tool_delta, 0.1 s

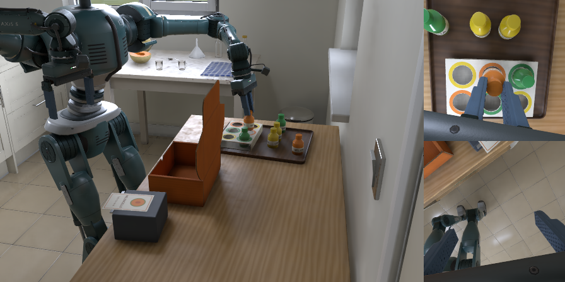R -358 397 1079, 0 100 0, -54 0 -84, 110. L 127 570 1494, 20 97 -11, -48 0 -88, 21. Base. Camera 1536, 0 42 91, 100 1 0

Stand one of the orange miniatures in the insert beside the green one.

R500500500 L499500503500500500496 B500500500
